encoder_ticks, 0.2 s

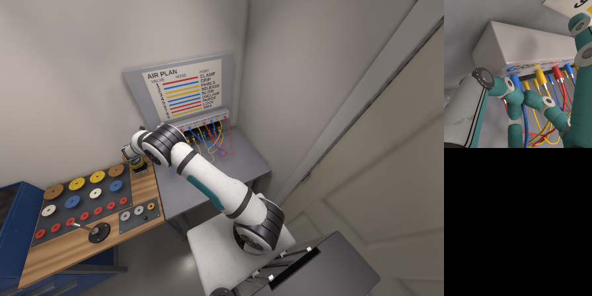R joints -32 59 74 -76 65 -131, 761 175 201, 60 -67 -45, -79 -58 -20, 3, tips 0 -3 128, 89 -29 145, 9 9 134, -11 7 134, -89 -29 145. Torso joints 798. Base. Camera 10 154 880, 57 -29 -76, -45 -89 0
1687,2714,2885,1186,2791,562,3,0,-3,128,89,-29,145,9,9,134,-11,7,134,-89,-29,145,798,0,0,2048

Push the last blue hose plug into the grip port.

1692,2725,2864,1186,2787,551,0,0,-2,127,89,-29,145,1,1,127,-1,1,127,-90,-29,145,798,0,0,2048
